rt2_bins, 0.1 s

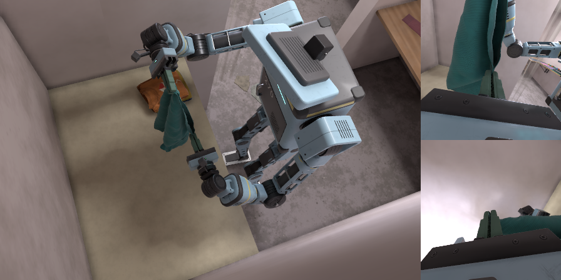R 510 -11 615, -2 100 -1, 44 1 -90, 3. L 443 70 351, 9 -100 -3, -100 -9 2, 3. Base. Camera 665 547 1670, -20 -32 -93, -95 29 11

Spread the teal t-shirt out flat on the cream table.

0 130 124 127 129 133 119 245 126 129 132 133 129 131 243 128 128 128
